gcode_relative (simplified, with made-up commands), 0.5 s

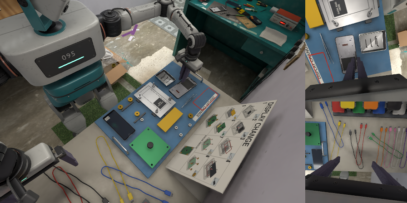R 460 -241 1059, 0 0 -100, 0 -100 0, 128. L 368 467 903, 0 0 -100, -100 0 0, 10. Base. Camera 661 -81 1598, -35 39 -85, 65 76 8

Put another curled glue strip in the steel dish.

T2 G91 G1 X0.7 Y0.4 Z-9.5 A0.0 B0.0 C-0.5 S9.8
